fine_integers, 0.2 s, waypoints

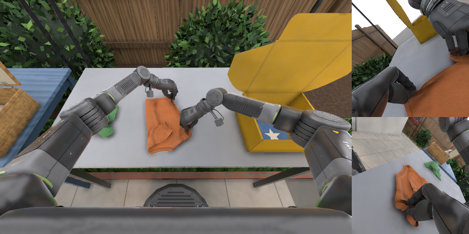R 418 -57 30, 0 2 -100, -16 99 2, 0, tips 14 39 125, 22 50 126, 3 49 126, -13 47 122, -27 49 109. L 608 20 46, 6 -20 -98, -27 94 -21, 0, tips 14 -41 124, 22 -51 126, 4 -51 126, -12 -48 122, -27 -49 109. Base. Head 0 54. Camera 74 -1 630, 57 0 -82, 0 -100 0
41844,-5743,3024,-2561,31303,300,0,1377,3912,12491,2175,4980,12552,288,4878,12621,-1256,4698,12200,-2747,4919,10933,60779,1993,4637,-4306,30672,-3204,0,1411,-4128,12429,2163,-5127,12592,433,-5086,12555,-1232,-4751,12201,-2750,-4904,10919,0,0,0,15,9494

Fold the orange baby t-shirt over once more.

41844,-5143,4224,-2754,31280,439,0,1966,7388,10768,1872,3155,11664,474,3829,12051,-1255,4728,12198,-2708,5023,10923,60824,1979,4595,-4455,30652,-3052,0,1916,-7339,10787,1885,-3092,11705,489,-4110,12048,-1232,-4743,12201,-2715,-4932,10910,-52,6,-2,19,9476
